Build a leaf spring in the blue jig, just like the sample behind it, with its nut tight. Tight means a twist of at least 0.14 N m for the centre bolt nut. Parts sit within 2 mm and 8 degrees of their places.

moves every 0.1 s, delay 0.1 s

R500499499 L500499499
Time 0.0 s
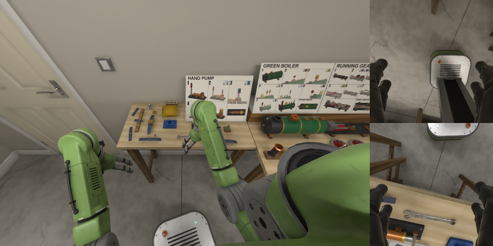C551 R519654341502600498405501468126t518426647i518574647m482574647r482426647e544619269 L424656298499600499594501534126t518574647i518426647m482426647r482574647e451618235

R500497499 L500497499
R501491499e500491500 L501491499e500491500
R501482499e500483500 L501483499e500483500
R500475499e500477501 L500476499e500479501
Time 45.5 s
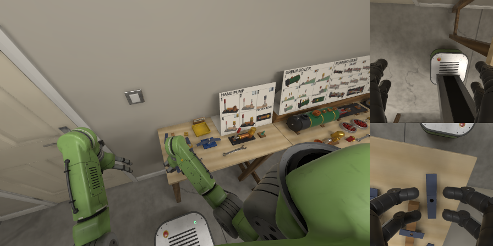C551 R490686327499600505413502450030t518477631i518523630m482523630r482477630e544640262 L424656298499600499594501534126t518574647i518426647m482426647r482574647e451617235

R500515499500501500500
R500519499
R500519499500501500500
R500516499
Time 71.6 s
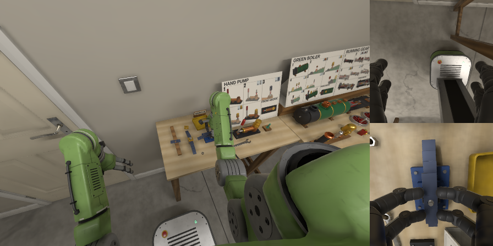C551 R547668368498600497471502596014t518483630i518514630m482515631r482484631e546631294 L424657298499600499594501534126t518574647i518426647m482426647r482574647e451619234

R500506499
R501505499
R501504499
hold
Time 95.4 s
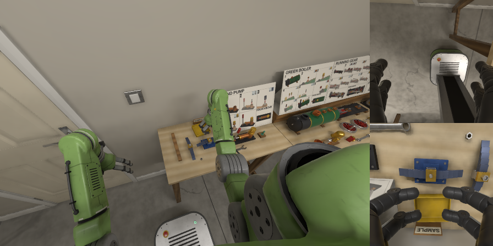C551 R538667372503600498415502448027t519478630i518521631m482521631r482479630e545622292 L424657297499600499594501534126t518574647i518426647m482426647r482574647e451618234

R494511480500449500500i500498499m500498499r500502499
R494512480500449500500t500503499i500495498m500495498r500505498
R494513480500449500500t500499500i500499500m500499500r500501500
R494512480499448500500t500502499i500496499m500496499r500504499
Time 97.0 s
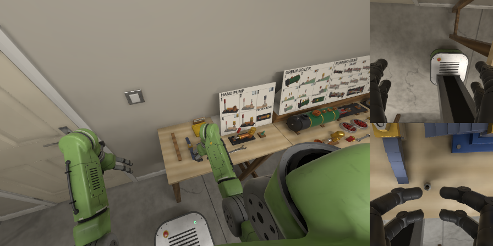C551 R532688331498600502593501536021t519481631i518519631m482519631r482481631e547623259 L424657298499600499594501534126t518574647i518426647m482426647r482574647e451618235

hold
hold
hold
R500506500500502500500
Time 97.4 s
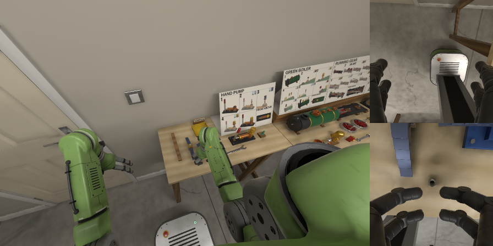C551 R532689330498600502592501539021t519481631i518519631m482519631r482481631e547623258 L424657298499600499594501534126t518574647i518426647m482426647r482574647e451618235

R500512500500503500500
R501515500500502500500
R501516499500502500500
R501513499
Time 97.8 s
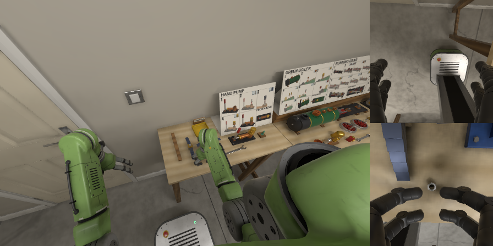C551 R532695330498600501593501536021t519481631i518519631m482519631r482481631e547625259 L424657298499600499594501534126t518574647i518426647m482426647r482574647e451618235

R501509499
hold
hold
hold
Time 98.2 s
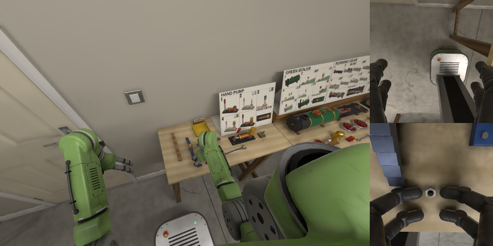C551 R532698330498600502594501535021t519481631i518519631m482519631r482481631e547626259 L424657298499600499594501534126t518574647i518426647m482426647r482574647e451618235

R500500499
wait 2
R500501498t500506500i500495500m500495500r500505500
R500502498
R500502498i500495500m500495500r500505500
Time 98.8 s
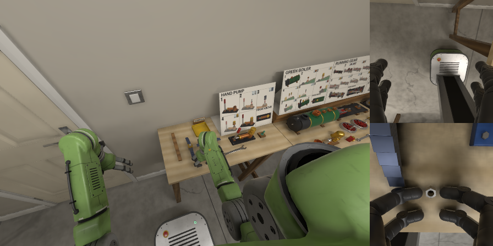C551 R532698330498600502594501535016t519484631i518517631m482517631r482483631e547626259 L424657298499600499594501534126t518574647i518426647m482426647r482574647e451618235

Rt500503500i500495500m500495500r500505500
Ri500495500m500495500r500505500
Rt500497500i500501500m500495500r500505500
Ri500501500m500495500r500505500
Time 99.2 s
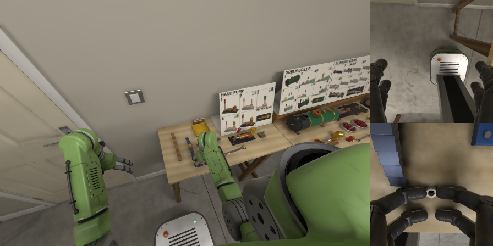C551 R531699330498600502594501535010t519487631i518513631m482511631r482489631e547626259 L424657298499600499594501534126t518574647i518426647m482426647r482574647e451618235

Rm500495500r500505500
Rm500495500r500505500
Rt500502499i500498499m500499499r500501499
Rt500506498i500493497m500494496r500506496
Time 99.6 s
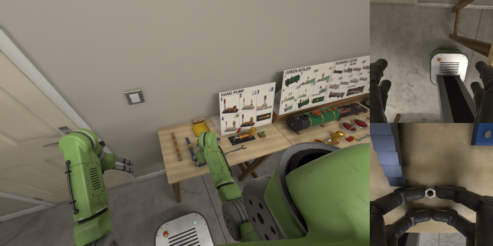C551 R531699330498600502594501535013t519485630i518514630m482506631r482493631e547626259 L424657298499600499594501534126t518574647i518426647m482426647r482574647e451618235

Rt500509496i500488494m500490493r500510493
Rt500508496i500488494m500489493r500511493
Rt500508497r500511494
R501498499m500489494
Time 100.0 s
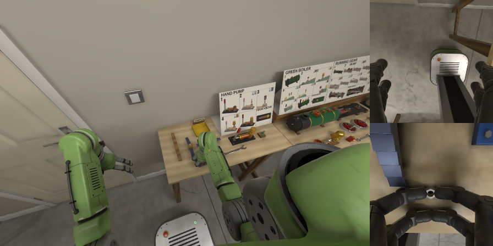C551 R531699330498600502594501535008t519488629i518512629m482506629r482494629e547626259 L424657298499600499594501534126t518574647i518426647m482426647r482574647e451618235

R501494499
R500484500t500507496i500488494
R501475502
R508471514500496500500
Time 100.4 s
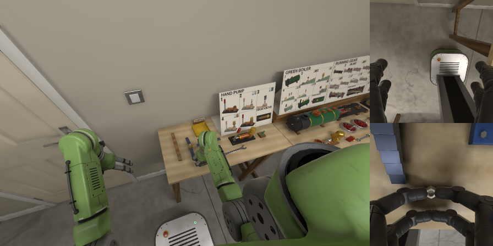C551 R532694330498600502594501535007t519488630i518512630m482506630r482494630e547624259 L424657298499600499594501534126t518574647i518426647m482426647r482574647e451618234

R517470529500492500500
R523477542500491500500
R526487548499491500500
R501499499500500500500
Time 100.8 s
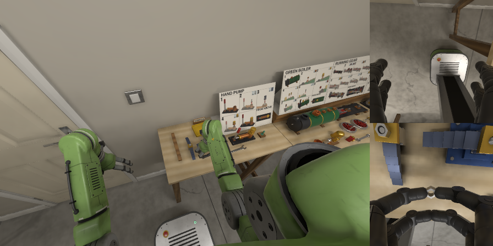C551 R535686337498600502591501541007t519488630i518512630m482506630r482494630e546622264 L424657298499600499594501534126t518574647i518426647m482426647r482574647e451618234

hold
hold
hold
hold
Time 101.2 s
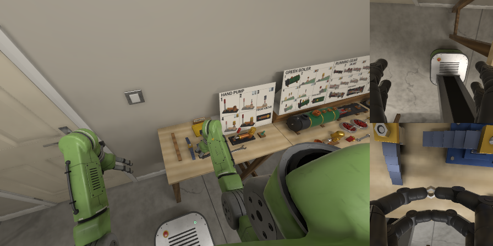C551 R535685337498600502591501542007t519488630i518512630m482506630r482494630e546622265 L424657298499600499594501534126t518574647i518426647m482426647r482574647e451618235

R497498507500499500500
R494496514501498500500
R494494520500497500500
R496492524500496500500
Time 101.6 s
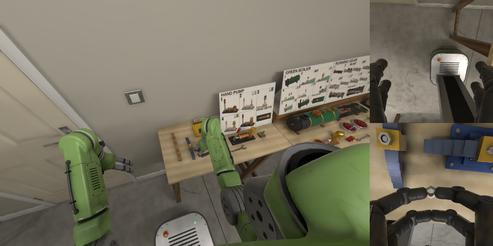C551 R534685341498600502590501543007t519488630i518512630m482506630r482494630e545621271 L424657298499600499594501534126t518574647i518426647m482426647r482574647e451618235

R499490526501496500500
R504490525501496500500
R514493520500496500500
R522496515500496500500e504501514
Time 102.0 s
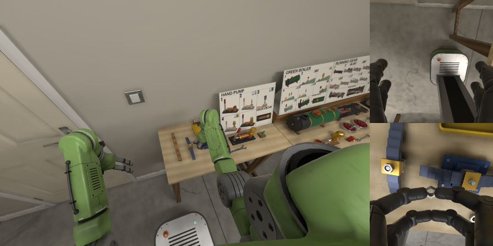C551 R535681353498600502587501549007t519488630i518512630m482506630r482494630e545619281 L424657298499600499594501534126t518574647i518426647m482426647r482574647e451618234

R525498512501497500500e505499511
R525499511501497500500e505496511
R518504508e504498509
R509508504e502503505
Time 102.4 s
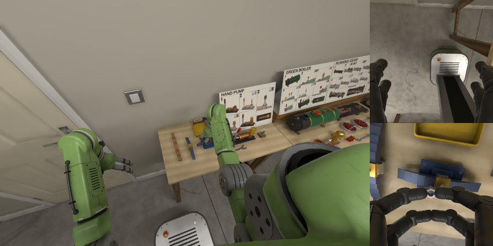C551 R545681359497600502585502553007t519488630i518512630m482506630r482494630e546618285 L424657298499600499594501534126t518574647i518426647m482426647r482574647e451618234

R503505501e501503502
Re500501500
R500499499
hold
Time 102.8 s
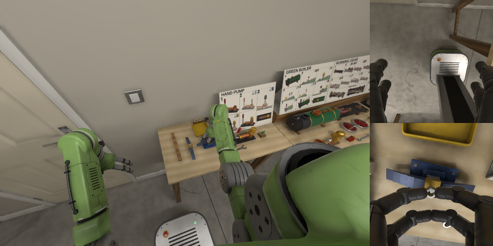C551 R547682359498600502585501553007t519488630i518512630m482506630r482494630e547619286 L424656298499600499594501534126t518574647i518426647m482426647r482574647e451617234

R500500499
R501501498
R503503497
R502503498
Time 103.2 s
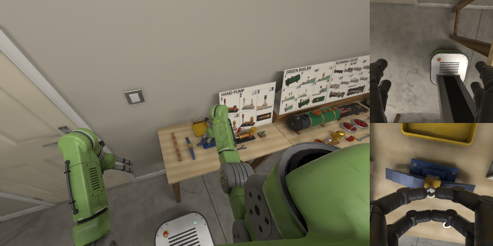C551 R547683359498600502585501553007t519488630i518512630m482506630r482494630e547619285 L424656298499600499594501534126t518574647i518426647m482426647r482574647e451617234

R500502499
R500502499
R500503499
hold
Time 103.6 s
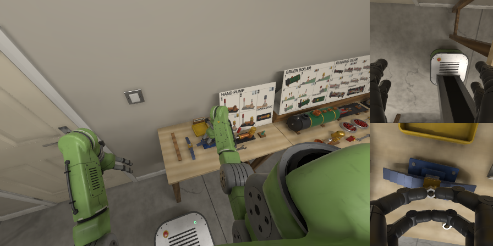C551 R547685359498600502585501553007t519488630i518512630m482506630r482494630e547620285 L424656298499600499594501534126t518574647i518426647m482426647r482574647e451618234

hold
R497500498500522500500
R493500496500546500500
R491500497500554500500
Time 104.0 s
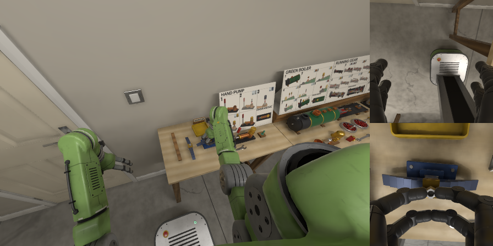C551 R544685358498600503598501522008t519488630i518512630m482506630r482494630e546621285 L424656298499600499594501534126t518574647i518426647m482426647r482574647e451618234

R491500499500554500500
R492500501500554500500
R492500503500554501500
R493499504500554501500
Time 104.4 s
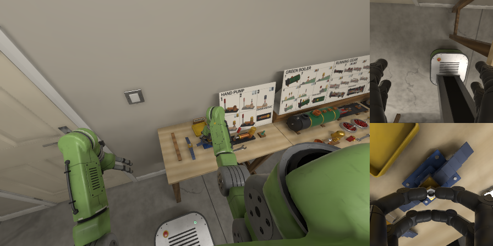C551 R538685359501600503582501443008t519488630i518512630m482506630r482494630e545625286 L424656298499600499594501534126t518574647i518426647m482426647r482574647e451618234

R494500505500554500500
R496500506500554500500
R498500506501554500500
R500500507501555500500
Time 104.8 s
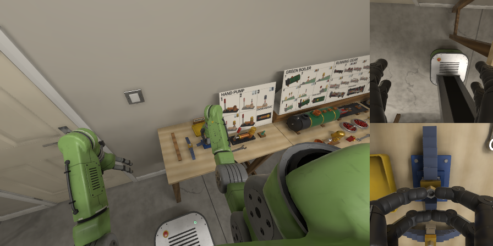C551 R534685365503600502514502401007t519488630i518512630m482506630r482494630e545628289 L424656298499600499594501534126t518574647i518426647m482426647r482574647e451618234

R501499507500555500500
R503499506500554501500
R505499506501554500500
R506499505500554500500e501500506
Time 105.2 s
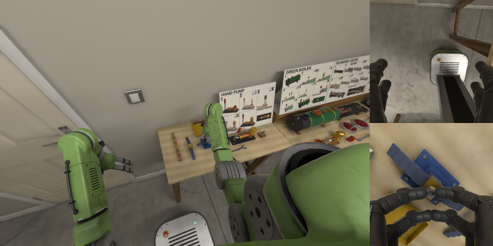C551 R536685372503600500436502423008t519488630i518512630m482506630r482494630e545630292 L424656298499600499594501534126t518574647i518426647m482426647r482574647e451618234

R507499504500554500500
R508499502501554500500
R508499500501554500500
R508500498500555500500
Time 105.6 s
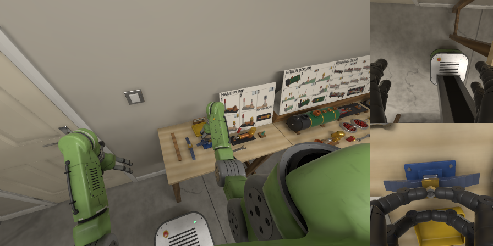C551 R542685375502600498400502495008t519488630i518512630m482506630r482494630e546632294 L424657298499600499594501534126t518574647i518426647m482426647r482574647e451618234

R508500497500554500500
R507500495500554500500
R506500493501554500500
R505500492501554500500
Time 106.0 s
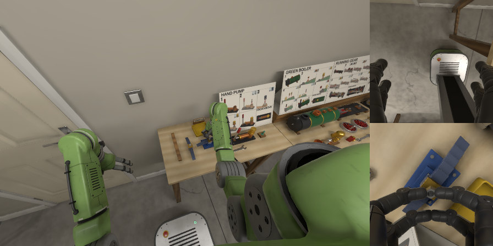C551 R549685372499600498429501570008t519488630i518512630m482506630r482494630e547635292 L424657297499600499594501534126t518574647i518426647m482426647r482574647e451618234

R504500491500554500500
R502500490500555500500
R500501490500555500500
R498501490500554500500
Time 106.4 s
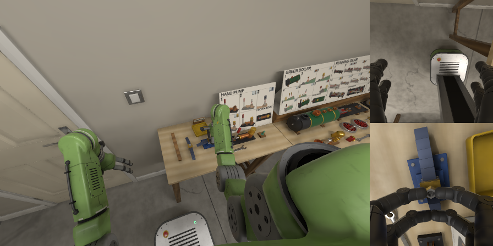C551 R551685366498600500504501600008t519488630i518512630m482506630r482494630e547638290 L424657298499600499594501534126t518574647i518426647m482426647r482574647e451618234

R497500491500551500500
R497500493500536500500
R497500496500519500500
R498500497500512500500
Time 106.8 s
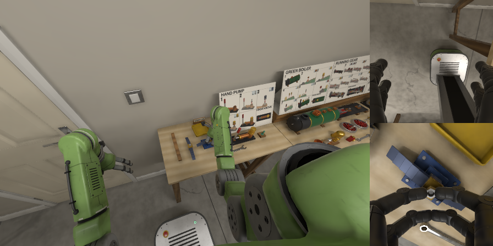C551 R550685361498600501556500583008t519488630i518512630m482506630r482494630e547641288 L424657298499600499594501534126t518574647i518426647m482426647r482574647e451618234

R498500498500511500500
R498500498499510500500
R497500498499510500500
R498500498500510500500
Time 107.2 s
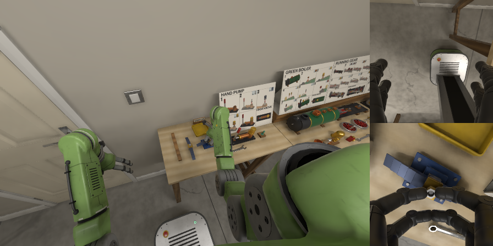C551 R549685360498600501570501572008t519488630i518512630m482506630r482494630e547641288 L424657298499600499594501534126t518574647i518426647m482426647r482574647e450618234

R498500498500510500500
R498501498500510500500
R497500498500509500500
R498499498500505500500
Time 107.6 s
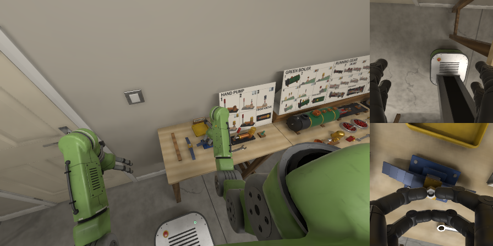C551 R548685359498600502580500560008t519488630i518512630m482506630r482494630e547645288 L424657298499600499594501534126t518574647i518426647m482426647r482574647e450618234

hold
hold
R499499499500498500500t500506497i500489494m500490494r500510494
R500499499500497500500t500503499i500495498m500495498r500505498
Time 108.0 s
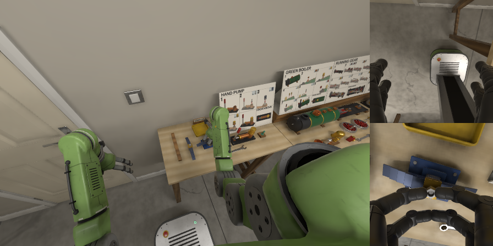C551 R548685359498600502580501560008t519488630i518512630m482506630r482494630e547646288 L424657298499600499594501534126t518574647i518426647m482426647r482574647e450618234

R500499499500496500500t500499500i500499500m500500501r500500501
R501499499500492500500i500501500m500501500r500499500
R503499502500473500500t500498500i500501500m500502500r500498500
R504499505500453500500t500498500i500502500m500502499r500498499
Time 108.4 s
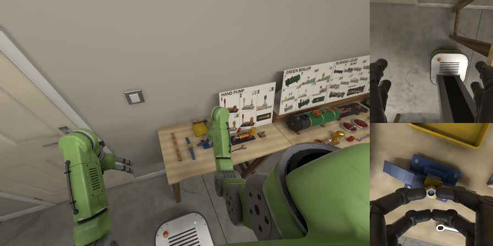C551 R549685360497600501566501575011t519486630i518514631m482507631r482492631e547645289 L424657298499600499594501534126t518574647i518426647m482426647r482574647e451618234

R504499507500444500500t500496500i500503499m500504499r500496499
R503499507500443500500t500494500i500506499m500510500r500491500e501498508
R502499508500443499500t500497500e500498508
R500499508500442499500i500502501r500494501e499496508
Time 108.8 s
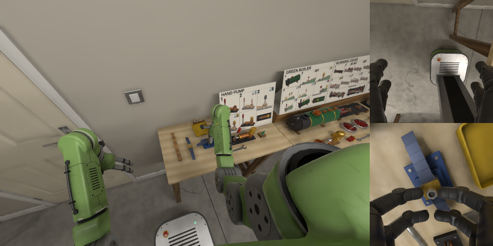C551 R551685367498600499487501599022t519481630i518519630m482515630r482485630e547643292 L424656298499600499594501534126t518574647i518426647m482426647r482574647e451617234

R497499507500442500500t500501500i500499500e499495507
R495499506500443500500i500498500e498496506
R494499505500443500500r500499500e498497506
R492499504500443500500i500499500
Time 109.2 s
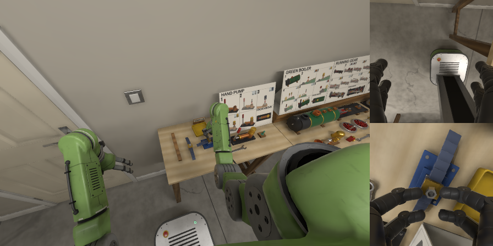C551 R547685373500600497415502553020t519482630i518518630m482518630r482483631e547642295 L424657298499600499594501534126t518574647i518426647m482426647r482574647e451618234

R491499502500442500500
R492499500500442500500
R492499497500443500500
R492499495500443500500
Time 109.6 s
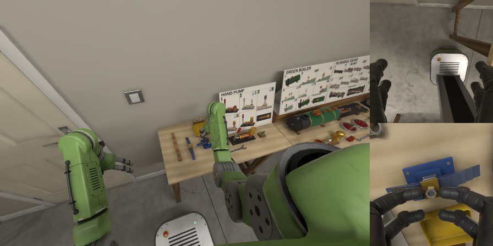C551 R540685374502600498405501469020t519482630i518518630m482518630r482482631e546641295 L424657298499600499594501534126t518574647i518426647m482426647r482574647e451618234

R493499495500442500500
R494499493500442500500
R495499492500443500500
R497499490500443500500
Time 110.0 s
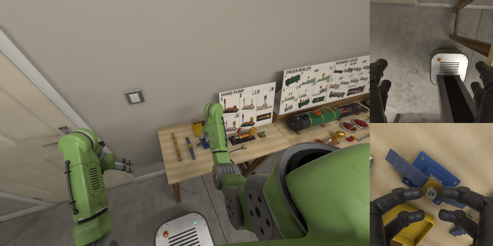C551 R535685369503600500464501407020t519482630i518518630m482518630r482482631e545640293 L424657298499600499594501534126t518574647i518426647m482426647r482574647e451618234

R499499490500443500500
R500499490500442500500
R502499491500442500500
R504499492500443500500
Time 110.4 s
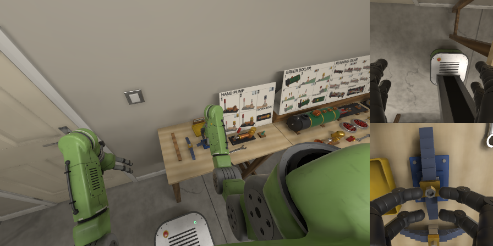C551 R535685362502600503549501413020t519482630i518518630m482518630r482482631e545640289 L424657298499600499594501534126t518574647i518426647m482426647r482574647e451618234

R506499493500443500500
R507499494500442500500
R508500496500443500500
R509500497500443500500
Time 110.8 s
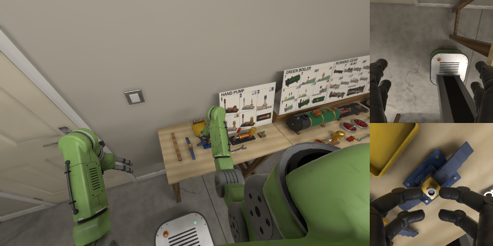C551 R541685358499600503598501481020t519482630i518518630m482518630r482482631e546638286 L424657298499600499594501534126t518574647i518426647m482426647r482574647e451618234

R509500499500442500500e502496500
R508500501500446500500e502498501
R504499500500467500500
R501499499500489499500
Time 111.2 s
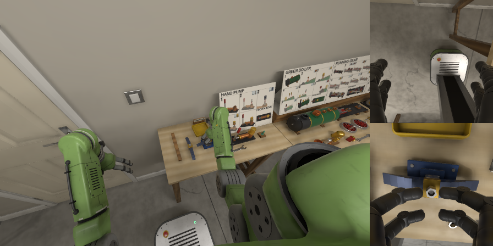C551 R547685359497600502586501551020t519482630i518518630m482518630r482482631e547636286 L424657298499600499594501534126t518574647i518426647m482426647r482574647e451618234

hold
R500500499500500500500
hold
Rt500503500i500498500m500497500r500503500
R501499500500499500500t500505500i500495500m500495500r500505500
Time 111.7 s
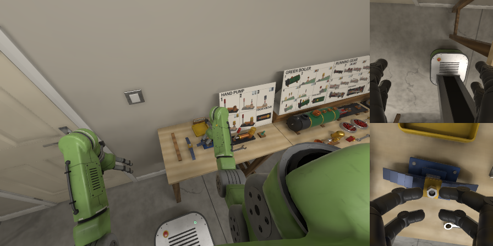C551 R547685359498600502585501552020t519482630i518518630m482518630r482482631e547636286 L424657298499600499594501534126t518574647i518426647m482426647r482574647e451618234

Rr500505500
R501500500500499500500t500504500i500495500m500495500r500505500
Ri500495500m500495500r500505500
Rt500498500i500501500m500495500r500505500
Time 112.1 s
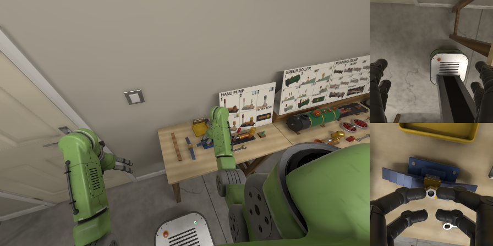C551 R547685359498600501584501554010t519487630i518513631m482512630r482488631e547636287 L424657298499600499594501534126t518574647i518426647m482426647r482574647e451618234

R500499499i500501500m500495500r500505500
Rm500495500r500505500
Rt500502500i500497499m500499499r500502499
Rt500506498i500492496m500495496r500506496
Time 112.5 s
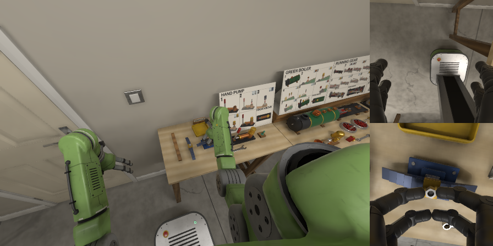C551 R547685359498600501584501553013t519485630i518514631m482507631r482493631e547636286 L424657298499600499594501534126t518574647i518426647m482426647r482574647e451618234

R500499498501504500500t500509496i500487494m500490493r500510493
R496499497501523500500t500509495i500487493m500489493r500511493
R493499497500543500500m500489494
R492499498500552500500i500487493
